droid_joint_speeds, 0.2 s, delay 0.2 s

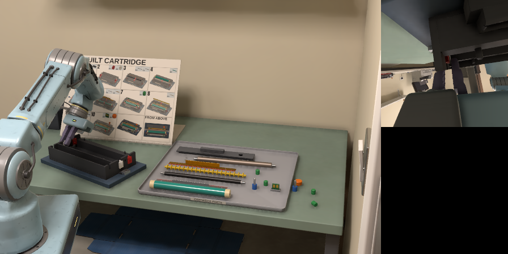R joints -75 66 14 60 -27 111 -5, 83 563 836, -43 -53 -74, 78 -63 0, 12. Torso joints 491. Base. Camera 447 -1078 1529, 3 93 -37, 100 -4 -2

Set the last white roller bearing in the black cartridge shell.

[0.00, 0.00, 0.00, 0.00, 0.00, 0.00, 0.00, 0.62, 0.000, 0.000, 0.000, 0.00]
